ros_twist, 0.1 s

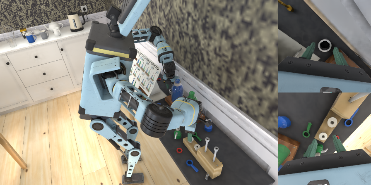R 405 -367 96, 0 -1 -100, -47 -88 1, 52. L 426 142 44, 10 11 -99, 73 -69 0, 61. Base. Camera 141 -1027 941, 2 80 -61, 99 -11 -11

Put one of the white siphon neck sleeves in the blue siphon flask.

right_twist: {linear: {x: 0.000, y: 0.000, z: 0.000}, angular: {x: 0.00, y: 0.00, z: 0.00}}
right_gripper: {position: 0.052}
left_twist: {linear: {x: 0.001, y: -0.001, z: -0.069}, angular: {x: 0.00, y: 0.00, z: 0.00}}
left_gripper: {position: 0.061}
cmd_vel: {linear: {x: 0.000, y: 0.000}, angular: {z: 0.00}}
